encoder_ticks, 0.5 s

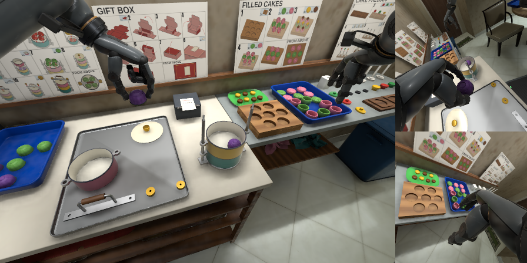R joints 77 114 -66 98 -92 70 -142, 521 -471 260, 0 0 -100, 86 -51 0, 80, tips 17 -1 124, 28 95 125, 6 95 125, -13 40 67. L joints 81 64 -46 97 124 -86 -19, 527 97 287, -20 -1 -98, -16 99 2, 23, tips 17 -19 123, 26 -73 125, 6 -44 68, -13 -41 60. Torso joints 572. Base. Head -7 43. Camera 132 -10 511, 72 -9 -69, -12 -99 0
2928,3340,1296,3161,1004,2844,431,80,17,-1,124,28,95,125,6,95,125,-13,40,67,2964,2772,1526,3147,3460,1073,1829,23,17,-19,123,26,-73,125,6,-44,68,-13,-41,60,572,0,0,2048,1969,2543

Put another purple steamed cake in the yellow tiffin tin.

2928,3341,1295,3162,1005,2841,431,80,17,-2,124,28,94,125,6,95,125,-13,41,66,3048,2545,1488,3053,3423,1065,1809,9,18,-23,123,26,-70,124,6,-44,68,-13,-41,60,573,0,0,2048,1969,2543
